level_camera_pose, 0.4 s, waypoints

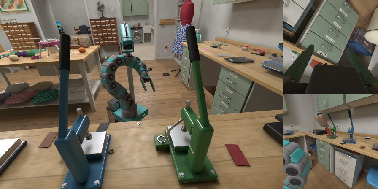R 41 509 955, 27 52 -81, 78 37 50, 80. Camera 1237, -3 50 87, 100 5 0
R510627489527552419578537550080

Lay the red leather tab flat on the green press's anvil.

R511604487526552419579536549080
